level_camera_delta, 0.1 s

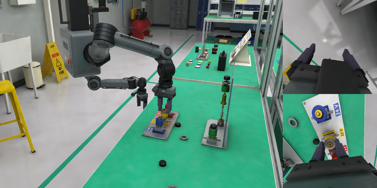R 119 580 1188, 0 100 0, -89 0 45, 36. L 7 903 1883, 0 100 0, 46 0 -89, 94. Base. Camera 1468, 0 39 92, 100 0 0

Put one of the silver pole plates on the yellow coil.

R500500500500500500515 L500500500
